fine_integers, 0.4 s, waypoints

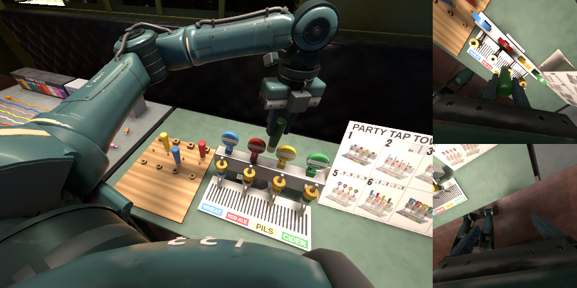R 309 -368 383, 0 0 -100, 0 -100 0, 110. L 448 84 313, -1 0 -100, 64 -77 -1, 29. Base. Head 32 45. Camera 99 42 582, 60 37 -71, 52 -85 0
30941,-36799,38346,31406,6,3,11000,44840,8393,31274,-29515,-10609,56,2863,0,0,0,5512,7860

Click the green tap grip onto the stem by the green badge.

30901,-36801,38390,31413,8,7,11000,44813,-3796,30621,-30039,-9272,49,0,-18,-14,-1,5499,7860
